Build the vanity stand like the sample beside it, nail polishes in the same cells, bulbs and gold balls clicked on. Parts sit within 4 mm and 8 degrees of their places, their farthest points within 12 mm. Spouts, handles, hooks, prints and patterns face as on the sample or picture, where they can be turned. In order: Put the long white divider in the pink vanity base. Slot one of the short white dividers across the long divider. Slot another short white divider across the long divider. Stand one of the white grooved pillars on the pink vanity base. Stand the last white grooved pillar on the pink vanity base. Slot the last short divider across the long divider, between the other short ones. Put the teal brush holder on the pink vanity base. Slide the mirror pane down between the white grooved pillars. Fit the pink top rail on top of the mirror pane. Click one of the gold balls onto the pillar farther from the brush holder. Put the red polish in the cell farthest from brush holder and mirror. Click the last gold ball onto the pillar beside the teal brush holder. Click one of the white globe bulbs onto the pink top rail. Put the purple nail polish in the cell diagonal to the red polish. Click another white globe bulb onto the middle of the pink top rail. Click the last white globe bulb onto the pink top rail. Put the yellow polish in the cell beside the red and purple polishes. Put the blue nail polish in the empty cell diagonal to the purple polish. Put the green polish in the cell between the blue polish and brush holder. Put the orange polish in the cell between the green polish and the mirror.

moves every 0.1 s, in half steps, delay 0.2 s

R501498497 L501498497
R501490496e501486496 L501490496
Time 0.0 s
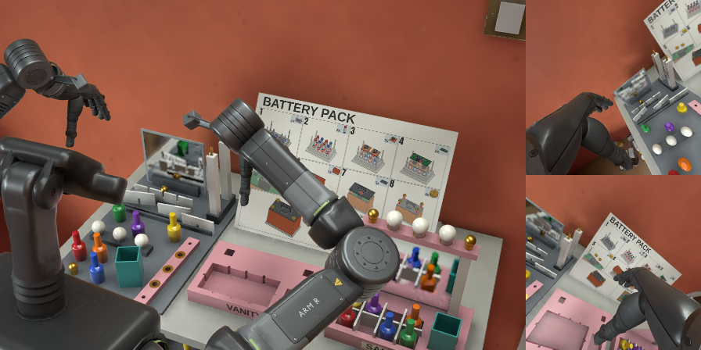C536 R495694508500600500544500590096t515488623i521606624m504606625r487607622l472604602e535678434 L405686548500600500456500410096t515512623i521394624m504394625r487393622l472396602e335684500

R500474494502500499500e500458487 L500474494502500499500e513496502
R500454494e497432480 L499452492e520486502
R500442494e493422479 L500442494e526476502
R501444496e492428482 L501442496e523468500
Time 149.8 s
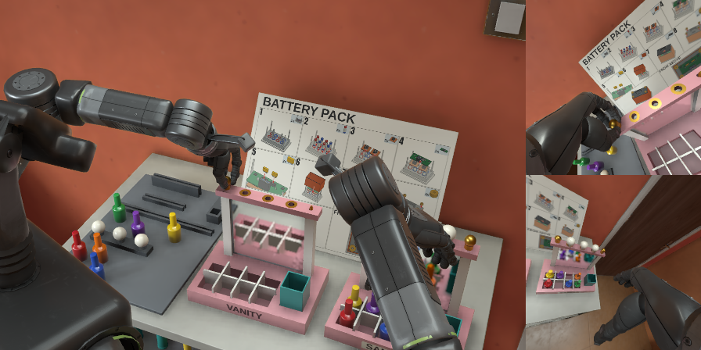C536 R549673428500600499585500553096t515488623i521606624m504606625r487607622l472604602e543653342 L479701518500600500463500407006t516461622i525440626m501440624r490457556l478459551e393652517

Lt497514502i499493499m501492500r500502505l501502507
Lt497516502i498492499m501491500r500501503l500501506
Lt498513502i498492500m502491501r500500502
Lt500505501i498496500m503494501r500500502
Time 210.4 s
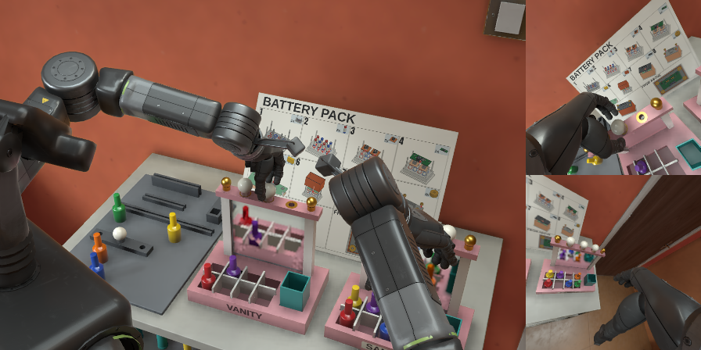C536 R549673428500600499585500553096t515488623i521606624m504606625r487607622l472604602e543653342 L500698511500600500463500407043t515482624i524424625m507424625r490459563l478461557e414640509

L472446506500496500500r500501501l500500501
L445456513500494500500r500501501
L415478522500492500500e427486520
L393500528500494500500e405496526
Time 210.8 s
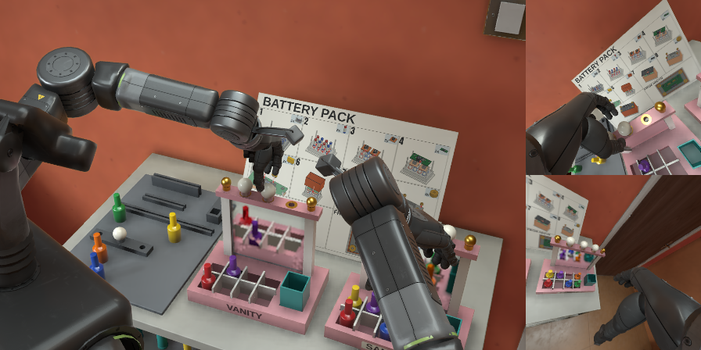C536 R549673428500600499585500553096t515488623i521606624m504606625r487607622l472604602e543653342 L499692511500600500463500407044t515483624i524424625m507424625r490459565l478461559e412637509

L384516532500494500500e396506525
L388524530500494500500
L389530528500494500500
L391536527
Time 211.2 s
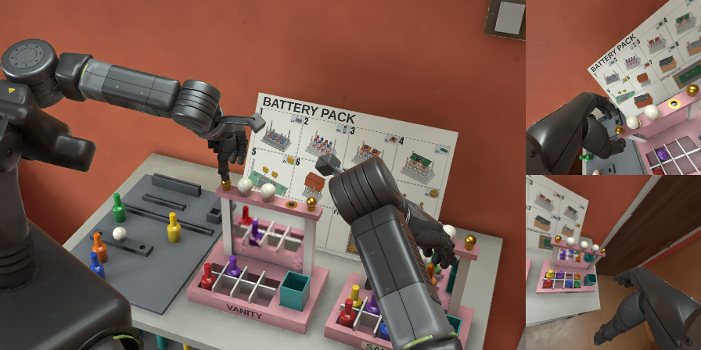C536 R549673428500600500585500553096t515488623i521606624m504606625r487607622l472604602e543652342 L479690516501600500468501405045t515483624i524423625m507423625r490460566l478461560e394636513

L391542527499496503500
L392548526499494503500
L396552525500494500500e402536487
L401558525500494500500
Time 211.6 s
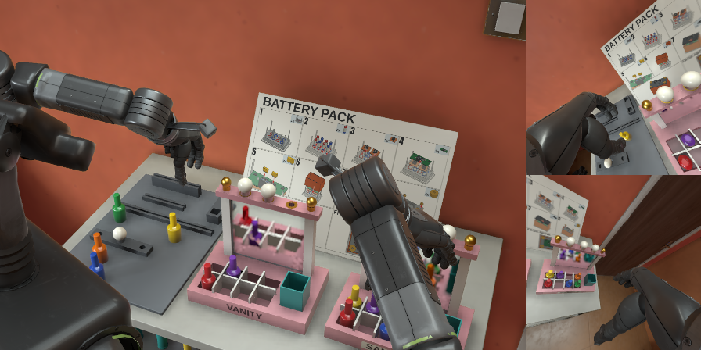C536 R549673428500600500585500553096t515488623i521606624m504606625r487607622l472604602e543653342 L460696522501600500471501404045t515483624i524423625m507423625r490460566l478461560e372643516

L404562524
L408570523501496502500
L412576521500494500500
L420580520500494500500
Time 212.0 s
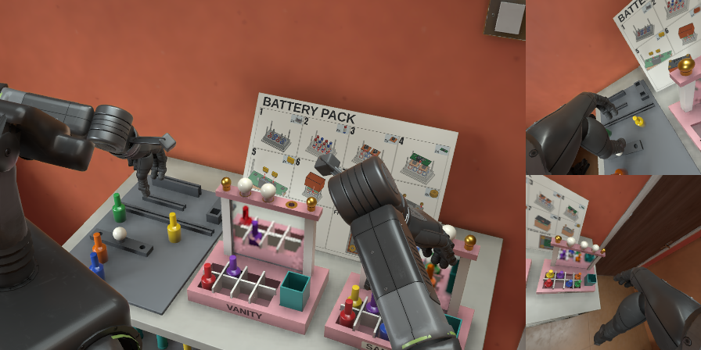C536 R549673428500600499585500553096t515488623i521606624m504606625r487607622l472604602e543653342 L437709528500600500475500403045t515483624i524423625m507423625r490460566l478461560e352651512

L430588517500494500500
L443590514
L463578509500496500500
L482558502
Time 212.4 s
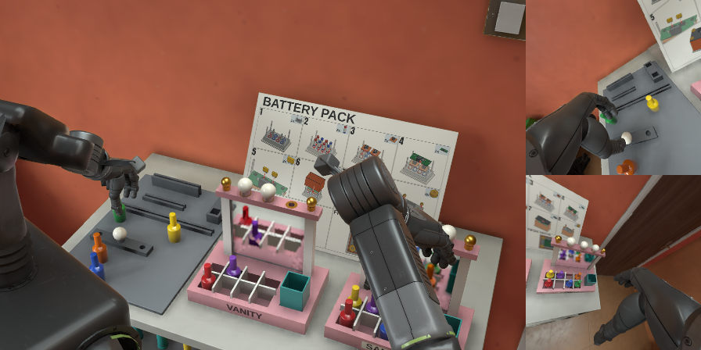C536 R549673428500600499585500553096t515488623i521606624m504606625r487607622l472604602e543653342 L421725532500600500479500402045t515483624i524423625m507423625r490460566l478461560e337660506

L496530499
hold
hold
hold
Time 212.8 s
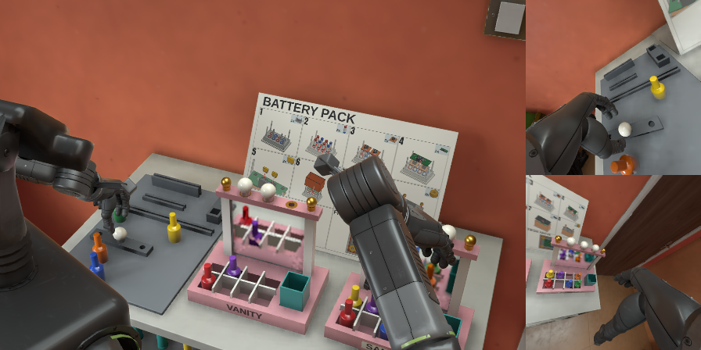C536 R549673428500600499585500553096t515488623i521606624m504606625r487607622l472604602e543653342 L416738533500600500481500402045t515483624i524423625m507423625r490460566l478461560e336663504

hold
hold
L504498499
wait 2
L500498500
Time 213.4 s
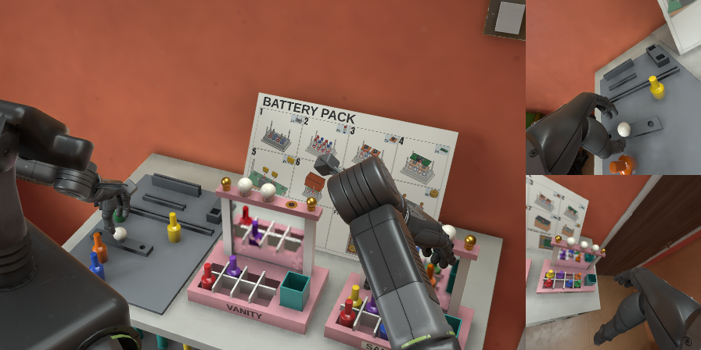C536 R549673428500600499585500553096t515488623i521606624m504606625r487607622l472604602e543653342 L416738533500600500481500402045t515483624i524423625m507423625r490460566l478461560e336663505

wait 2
L500508500
L500522500e513498508
L499532498
L500532500
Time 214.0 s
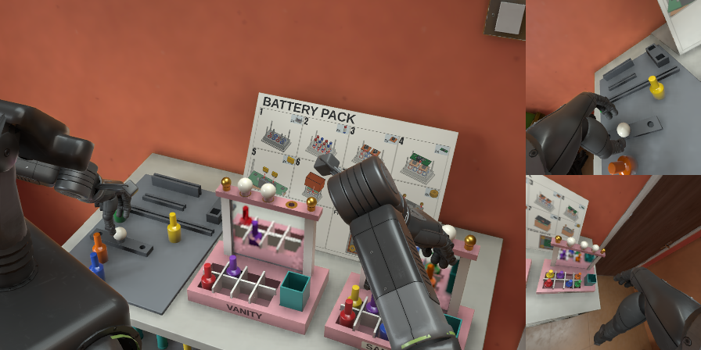C536 R549673428500600499585500553096t515488623i521606624m504606625r487607622l472604602e543653342 L416739533500600500481500402045t515483624i524423625m507423625r490460566l478461560e336663505

L499526498
hold
hold
Lt500499500i500501500m500501500
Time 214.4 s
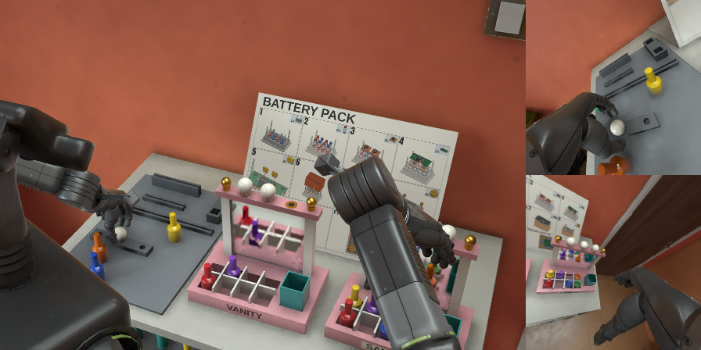C536 R549673428500600499585500553096t515488623i521606624m504606625r487607622l472604602e543653342 L416746533500600500481500402045t515483624i524423625m507423625r490460566l478461560e339664507

L500498500t500495500i500505500m500505500
hold
Lt500495500i500505500m500505500
Lt500496500i500505500m500505500
Lt500496500i500505500m500505500
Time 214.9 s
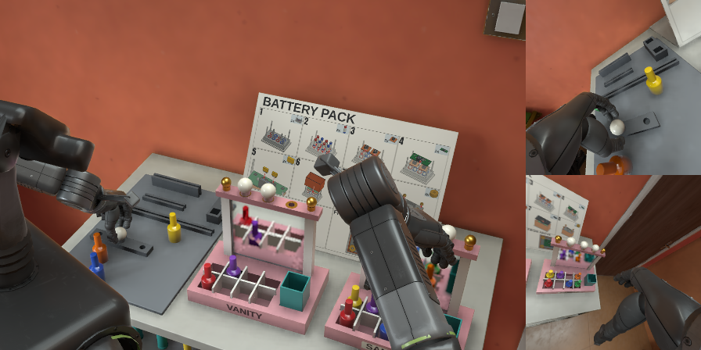C536 R549673428500600499585500553096t515488623i521606624m504606625r487607622l472604602e543653342 L416746533500600500481500402037t515480624i524427625m507427625r490460566l478461560e339664507

Lt500496500i500505500m500505500
Lt500496500i500505500m500505500
Lt500496500i500505500m500505500
Lt500499500i500501500m500501500
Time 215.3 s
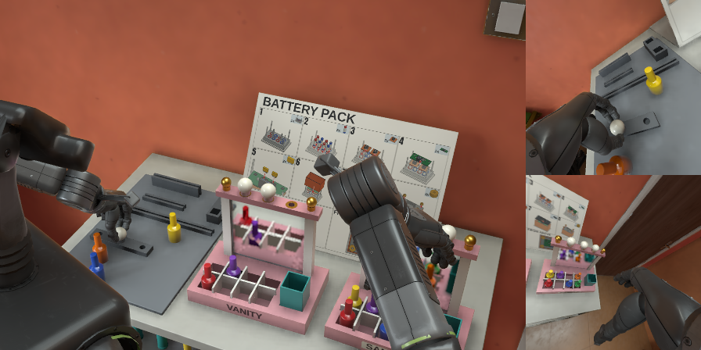C536 R549673428500600499585500553096t515488623i521606624m504606625r487607622l472604602e543653342 L416746533500600500481500402027t515475624i524433625m507433625r490460566l478461560e339664507

Lt501492498i499503499m500504498r500500499l501500499
Lt501484496i499507498m499507497r500500497l501500497
Lt502480494i498509497m499509496
L499488498r500500497l501500497
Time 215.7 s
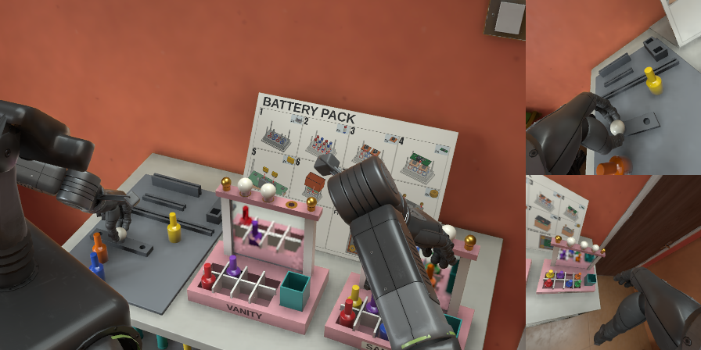C536 R549673428500600499585500553096t515488623i521606624m504606625r487607622l472604602e543653342 L416745533500600500481500402023t515474624i524435626m507435625r490460566l479461559e339664507

L500470500t502480494i498511497m500510496r500500497l501500497
L508444497t501481494
L519420493500498500500r500500497l500500498
L536406489r500499497l500500498
